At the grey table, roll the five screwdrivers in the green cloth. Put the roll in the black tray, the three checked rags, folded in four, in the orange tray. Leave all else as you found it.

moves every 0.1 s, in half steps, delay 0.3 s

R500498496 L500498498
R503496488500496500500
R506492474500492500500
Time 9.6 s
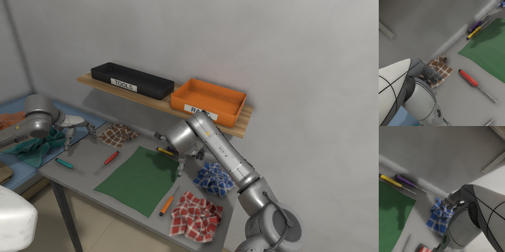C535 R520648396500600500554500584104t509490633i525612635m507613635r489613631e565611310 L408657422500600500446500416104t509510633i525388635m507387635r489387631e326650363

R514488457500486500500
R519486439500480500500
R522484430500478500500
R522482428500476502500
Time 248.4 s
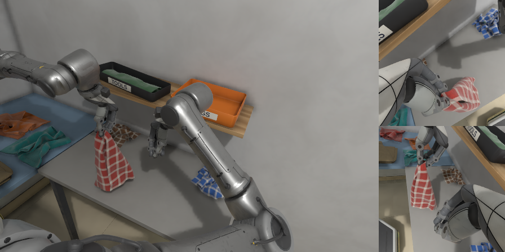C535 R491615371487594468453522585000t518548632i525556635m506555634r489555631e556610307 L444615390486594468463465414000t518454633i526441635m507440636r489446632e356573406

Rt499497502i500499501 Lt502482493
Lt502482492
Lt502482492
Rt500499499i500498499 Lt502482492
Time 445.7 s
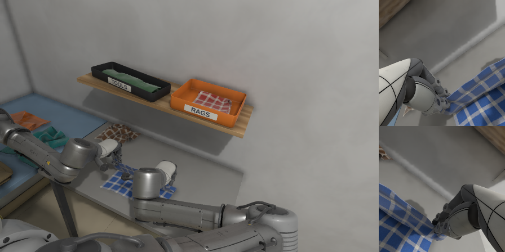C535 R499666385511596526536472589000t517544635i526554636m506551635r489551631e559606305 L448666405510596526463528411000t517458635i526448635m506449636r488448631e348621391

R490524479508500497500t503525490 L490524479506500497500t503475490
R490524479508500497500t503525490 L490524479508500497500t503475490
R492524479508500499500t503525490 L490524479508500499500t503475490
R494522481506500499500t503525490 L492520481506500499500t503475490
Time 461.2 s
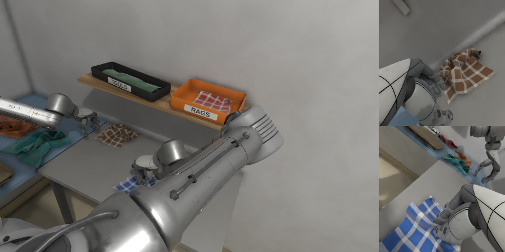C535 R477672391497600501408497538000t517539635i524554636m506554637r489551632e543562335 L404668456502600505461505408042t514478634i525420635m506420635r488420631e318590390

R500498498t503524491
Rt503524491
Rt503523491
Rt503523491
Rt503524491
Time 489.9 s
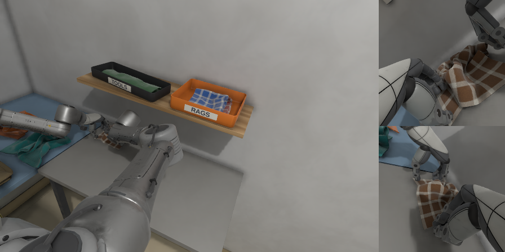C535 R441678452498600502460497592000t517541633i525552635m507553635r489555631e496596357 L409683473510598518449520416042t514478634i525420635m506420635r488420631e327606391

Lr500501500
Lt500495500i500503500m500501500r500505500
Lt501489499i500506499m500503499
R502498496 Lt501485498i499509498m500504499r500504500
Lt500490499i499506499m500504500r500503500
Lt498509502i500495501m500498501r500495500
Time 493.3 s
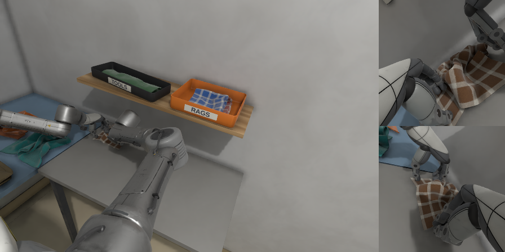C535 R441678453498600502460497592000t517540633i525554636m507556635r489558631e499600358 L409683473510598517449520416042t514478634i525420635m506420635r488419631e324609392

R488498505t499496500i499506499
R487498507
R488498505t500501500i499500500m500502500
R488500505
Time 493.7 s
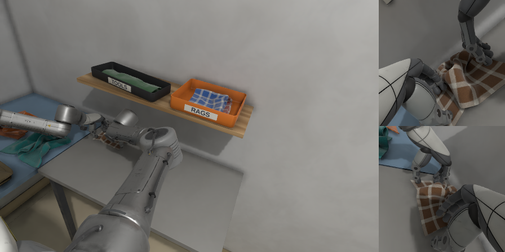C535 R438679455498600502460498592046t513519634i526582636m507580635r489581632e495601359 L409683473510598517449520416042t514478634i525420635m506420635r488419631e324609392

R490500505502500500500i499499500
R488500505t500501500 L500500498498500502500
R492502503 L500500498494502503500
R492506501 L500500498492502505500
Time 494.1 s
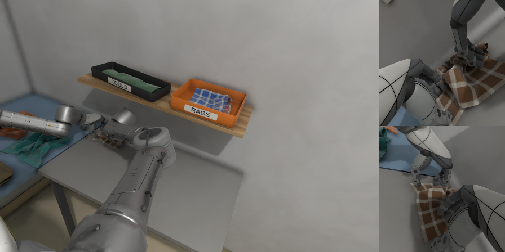C535 R435679457498600502460498592046t513519634i525582636m507581635r489582631e490602360 L409683473510598517449520416042t514478634i525420635m506420635r488419631e324609392

R496510498 L500500498490500505500
R500512496 L500500496490500505500
R501514494 L500500496489500507500t500502500
R501516494 L500500496491500507500
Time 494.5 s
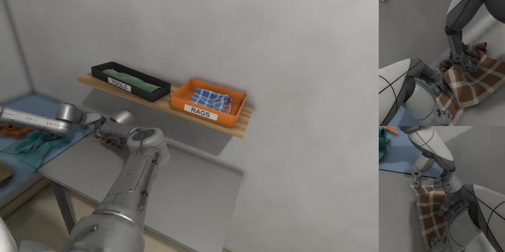C535 R433680458497600502460497592045t514520634i525582636m507581635r489582631e486604360 L408684473508599513448515416041t514477634i525420635m506420635r488419631e326605394

R500514496 L500500496494500505500
R502510496 L500502496494500503500
R501506494 L500502498t500501501
R503506494 L502504498
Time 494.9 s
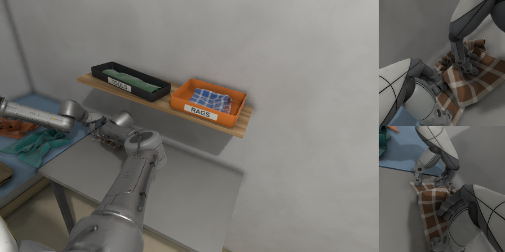C535 R433684458497600502460497592045t514520634i525582636m507581635r489582631e485607359 L408684473504600506447507415042t514478634i525420635m506420635r488419631e329601396

R501508494
R500508496 L500506498
R500508496 Lt500501500
Rt500499501
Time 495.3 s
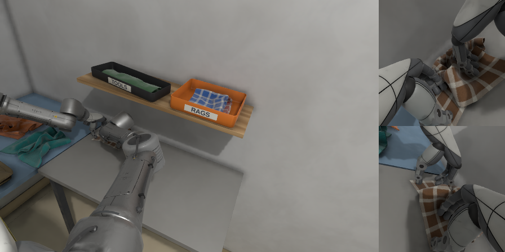C535 R433685458498600502460497592045t514521634i525582636m507581635r489582631e484607359 L408684472502600503447504415042t514478634i525420635m506420635r488419631e330600397

hold
hold
R501508494t500502500i500495499m500497500r500496500
R503510492t501504500i500493499m500496500r500495500
R503510492m500496500r500495500
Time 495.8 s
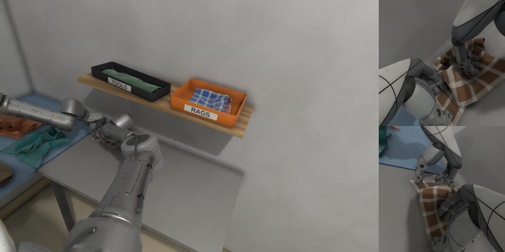C535 R433685458498600502460498592044t514521634i525582636m507581635r489582631e483607359 L408685472502600503447504415042t514478634i525420635m506420635r488419631e330600397

R503508490t501503500i500496500m500496500r500495500
R503508490502500502500t500503500i500496500m500496500r500495500
R503508490t500503500m500496500r500495500 Lt500501500
R503508488i500496500m500496500r500495500
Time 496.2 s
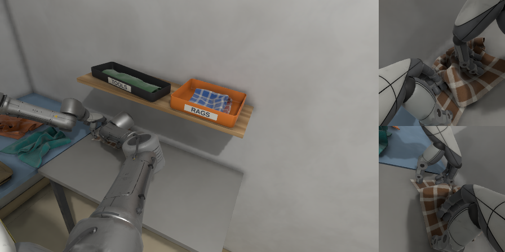C535 R434685457498600502460498592035t514525634i525575635m507577635r489576631e485607359 L408685472502600503447504415042t514478634i525420635m506420635r488419631e330600397

R501508488t500502500i500496500m500496500r500495500
R501508488t500502501i500496500m500496500r500495500
R503508490i500496500m500496500r500495500e504500500
R503508490t500501501i500496500m500496500r500495500
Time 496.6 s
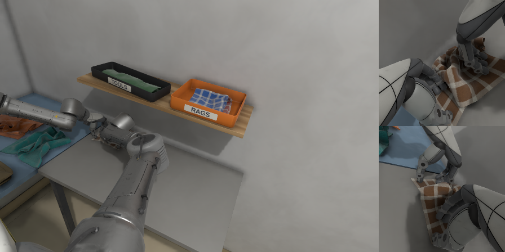C535 R434685456498600502460497592025t515529633i525570635m507572635r489569631e488607359 L408685472502600503447504415042t514478634i525420635m506420635r488419631e330600397

R503508488t500502501i500496500m500495500r500495500
R503508488t500502501i500496500m500495500r500494500
R503508488t500502501i500496500m500495500r500494500
R503508488t500502501i500496500m500495500r500494500
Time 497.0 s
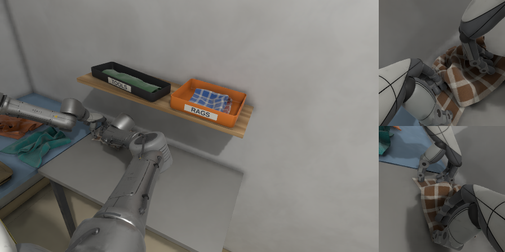C535 R435685455497600502460497592016t516534633i525565635m507566635r489563632e490606359 L408685472502600503447504415042t514478634i525420635m506420635r488419631e330600397

R503508488t500502501i500496500m500495500r500494500
R503508490t500502501i500495500m500495500r500494500
R503508492t500502501i500495500m500495500
Rt500503501i500495500m500495500
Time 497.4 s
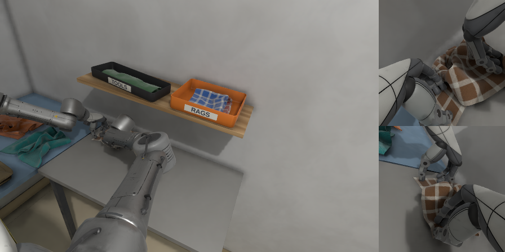C535 R435685454497600502460497592004t517540634i525560635m507560635r489556632e492605359 L408685472502600503447504415042t514478634i525420635m506420635r488419631e330600397

Rt501504500i500494499m500495500
Rt500501500i500495499m500498500
Rt501511497i498492498m499495498
Rt502519493i497488495m499493496
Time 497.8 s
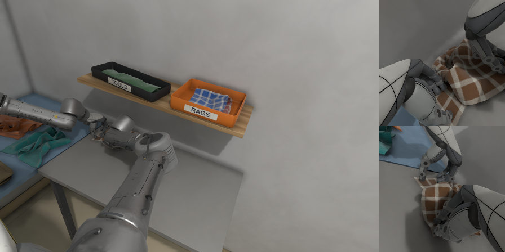C535 R435685453497600503460496592000t517542635i526557636m507557636r489552632e493605359 L408685472502600503447504415042t514478634i525420635m506420635r488419631e330600397

Rt503525490i496486494m499491496
Rt503524490
Rt503523491
Rt503523491
Rt503523491
Rt503523491 Lt500501501
R503506494t503523491
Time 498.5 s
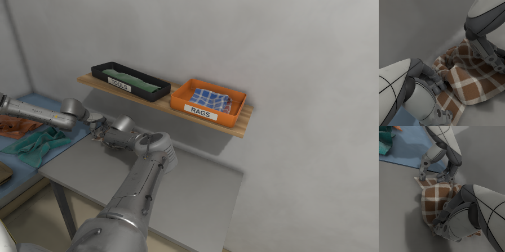C535 R435685453497600503460496592000t517543635i525555636m506556636r489551632e493605359 L408685472502600503447504415042t514478634i525420635m506420635r488419631e330600397

R503502494t503523491
R505496494t503523491
R507490493t503523491
R511486493t503523490 Lt500501500
R517486491t503523490
R525490488t503523490
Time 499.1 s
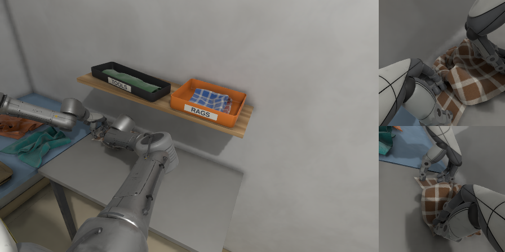C535 R436684453497600502460497592000t517543635i525555636m506557637r489551632e494605359 L408684472502600503447504415042t514479635i525420635m506420635r488419631e330600397

R531492485t502522491 L500506496
R533494485t502522491
R535494485t502522491
R535494485t502522491
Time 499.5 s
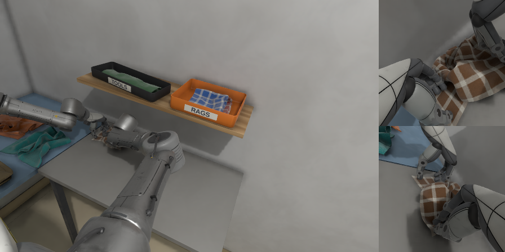C535 R440682451497600503460497592000t517544634i525555636m506556637r489551632e500603358 L408685472502600503447504415042t514478634i525420635m506420635r488419631e330600397

R535494485t502522491 Lt500501500
R533494485t502522491
R531494485t502522491e525488492
R527496488t502522491
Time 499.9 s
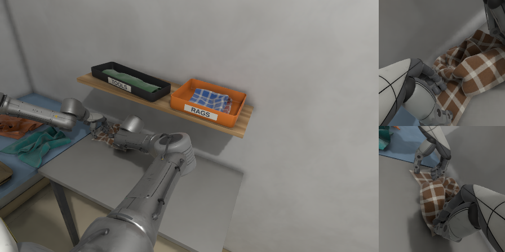C535 R447681449497600503460496592000t517544634i525555636m506556637r489551632e508602356 L408685472502600503447504415042t514478634i525420635m506420635r488419631e330600397

R521496492t502522491
R511498493t502522491
Rt502522491
Rt502522491
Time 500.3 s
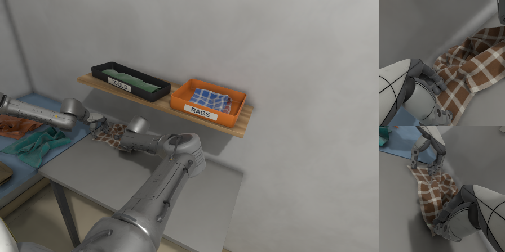C535 R453680447497600503460496592000t517544634i525555636m506556637r489551632e513600354 L408685472502600503447504415042t514478634i525420635m506420635r488419631e330600397

Rt502522491
Rt502522491
Rt502522491
Rt502522491
R500500498t502522491
Rt502522491
R502500498t502522491
Rt502522491
Rt502522491
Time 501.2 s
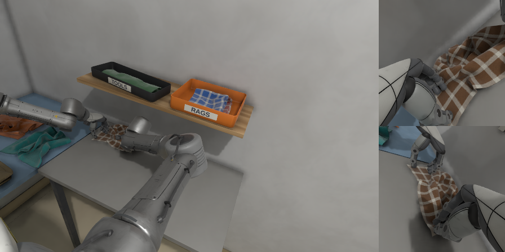C535 R453680447497600502460497592000t517544634i525555636m506556637r489551632e513600354 L408685472502600503447504415042t514478634i525420635m506420635r488419631e330600397

Rt502522491
Rt502522491 L500504498502502500500
Rt502522491 L500500498
Rt502522491 L500494498502504498500
Rt502522491 L500488496502506498500
Rt502522491 L500484496500510500500
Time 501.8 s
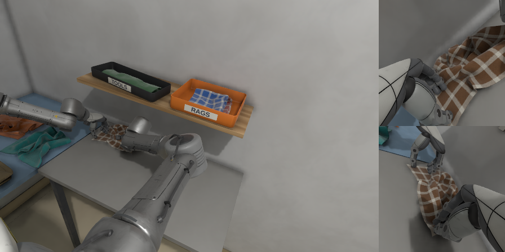C535 R453680447497600502460497592000t517544634i525555636m506556637r489551632e513600354 L408685472502600503447504415042t514478634i525420635m506420635r488419631e330600397

Rt502522491 L501484494500514500500t500499500
Rt502522491 L503488490500520500500e509474507
R500498496t502522491 L503494486500526500500e517468512
Rt502522491 L505496488498530500500
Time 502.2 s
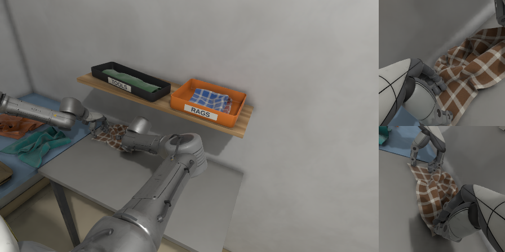C535 R453680447497600502460497592000t517544634i525555636m506556637r489551632e513600354 L408683472502600503442504418043t514479634i525420635m506420635r488419631e329597397

Rt502522491 L503498488498530498500
Rt502522491 L505500486498530498500
Rt502522491 L501498488500530500500e543454516
Rt502522491 L503496488500526502500
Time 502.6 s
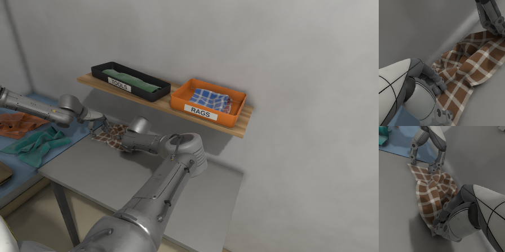C535 R453680447497600502460497592000t517544634i525555636m506556637r489551632e513600354 L408682470503600502428504431042t514478634i525420635m506420635r488419631e332589399

Rt502522491 L503500484500520502500
Rt502522491 L505504486498514500500
Rt502522491 L501510492
Rt502522491 L501510494
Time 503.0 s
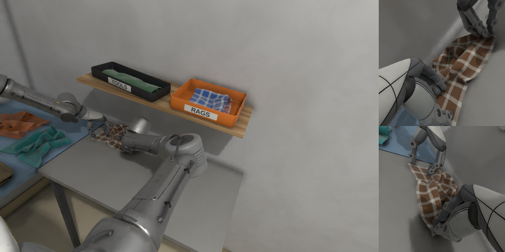C535 R453681447497600502460497592000t517544634i525555636m506556637r489551632e514600354 L409682469504600501416504446042t514478634i525420635m506420635r488419631e336584401

Rt502522491 L502508496
Rt502522491 L502506496
Rt502522491 L503506494
Rt502522491 L501508494
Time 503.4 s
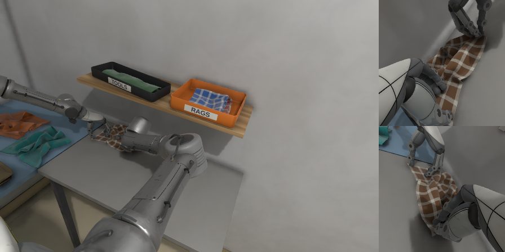C535 R453680447497600502460497592000t517544634i525555636m506556637r489551632e514600354 L409685468505600500414504450042t514478634i525420635m506420635r488419631e336587401

Rt502522491 L500510496
Rt502522491
Rt502522491
Rt502522491
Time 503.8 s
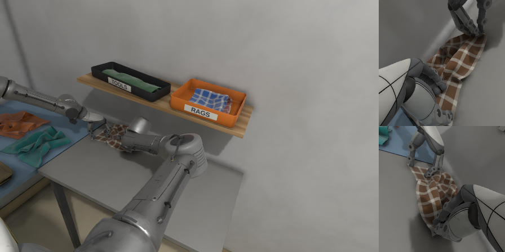C535 R453680447497600502460497592000t517544634i525555636m506556637r489551632e513600354 L409685468504600500414504450042t514478634i525420635m506420635r488419631e336587401

Rt502522491
Rt502522491
Rt502522491 L501510494t501497500i500504500m500503500r500503500
R498500500t502522491 L499510494t501495500i500505500m500505500r500505500
R496500500t502522491 L497510492i500505500m500505500
R492502499t502522491 L497510492i500505500m500505500r500505500
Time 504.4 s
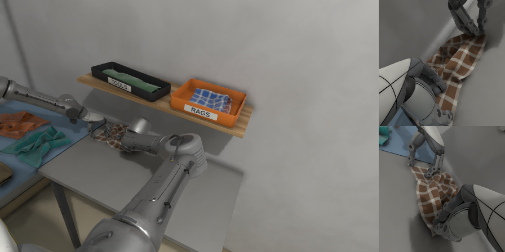C535 R453680447497600502460497592000t517544634i525555636m506556637r489551632e513600354 L409685468504600500414503449042t514478634i525420635m506420635r488419631e336587401

R492502499t502522491 L497510492t501496500i500505500m500505500r500505500
R490502501t502522491 L495508490i500505500m500505500r500505500
R492500501t502522491 L495508490t501497500i500505500m500505500r500505500
R492500501t502522491 L495508490t500497501i500505500m500505500r500505500
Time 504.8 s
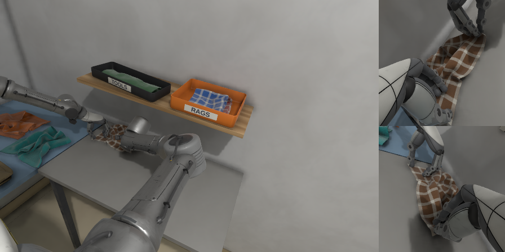C535 R452681447497600502460497592000t517544634i525555636m506556637r489551632e512601354 L408685468504600500414503450032t514475634i525427635m506427635r488426631e336587400

R492500499t502522491 L495508490i500505500m500505500r500505500
R490502499t502522491 L495508490t500498501i500505500m500505500r500505500
R492502499t502522491 L495508490t501497500i500506500m500505500r500505500
R494500499t502522491 L495508490t501497500i500506500m500505500r500505500
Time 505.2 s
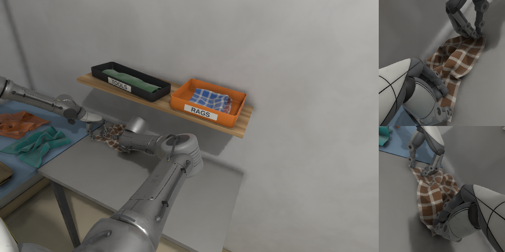C535 R450681448497600502460497592000t517544634i525555636m506556637r489551632e510601355 L407685467504600500414504450019t515469634i525434636m506434635r488433631e334587400

Rt502522491 L495508490t500497501i500506500m500505500r500505500
Rt502522491 L495508490t500498501i500506500m500505500r500505500
R500498498t502522491 L495508490t500497501i500506500m500505500r500505500
Rt502522491 L497508490t501496501i500507499m500505500r500505500
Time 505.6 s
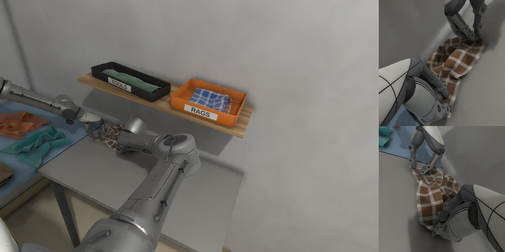C535 R448682448497600502460497592000t517544634i525555636m506556637r489551632e509602355 L406685467504600500414504450007t516464634i525441636m506440635r488439631e333586399

Rt502522491 Lt501496501m500505500r500505500
Rt502522491 Lt501495500m500505500r500505500
Rt502522491 L501510492t501494500
Rt502522491 Lt501493500
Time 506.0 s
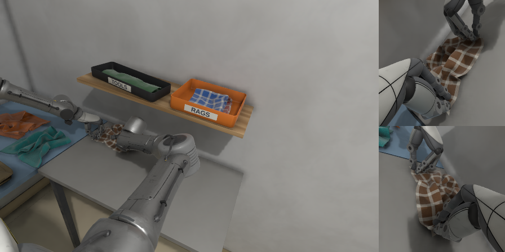C535 R448682448497600502460497592000t517544634i525555636m506556637r489551632e509602355 L405685466504600501414504450000t517459635i525448635m506445636r488445631e332586399

Rt502522491 Lt501492499
Rt502522491 Lt501489496i498505498m500503498
Rt502522491 Lt502481492i496510496m499505497
Rt502522491 Lt503476489i495514494m499507496
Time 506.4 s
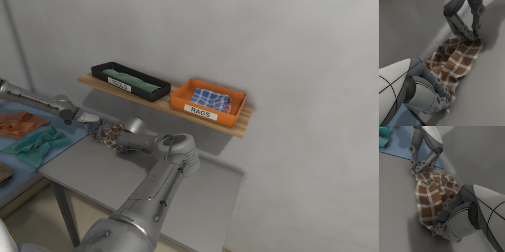C535 R448682448497600502460497592000t517544634i525555636m506556637r489551632e509602355 L405685466504600501414504450000t517456636i526446636m507448636r488449631e332586399

Rt502522491 Lt503477490
Rt502522491 Lt502478491
Rt502522491 Lt502478491
Rt502522491 L501506494t502478491
